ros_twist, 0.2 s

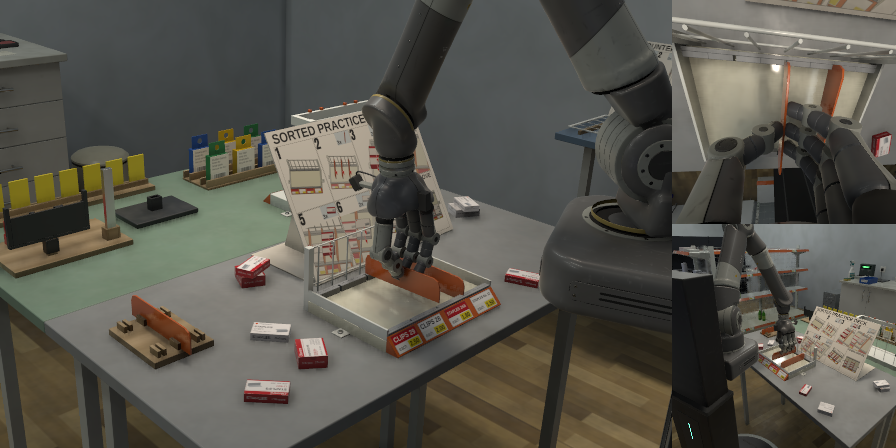R 428 -59 84, -8 -9 -99, -34 -94 11, 0, tips 0 -12 175, 30 9 177, 0 9 178, -30 8 178. Base. Camera 20 1178 680, 37 -85 -37, -91 -41 3

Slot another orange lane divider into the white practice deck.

twist: {linear: {x: 0.001, y: 0.000, z: -0.023}, angular: {x: 0.00, y: 0.00, z: 0.00}}
gripper: {position: 0.000}
thumb: {thumb_x: 0.000, thumb_y: 0.000, thumb_z: 0.000}
index: {index_x: 0.000, index_y: 0.000, index_z: 0.000}
middle: {middle_x: 0.000, middle_y: 0.000, middle_z: 0.000}
ring: {ring_x: 0.000, ring_y: 0.000, ring_z: 0.000}
cmd_vel: {linear: {x: 0.000, y: 0.000}, angular: {z: 0.00}}
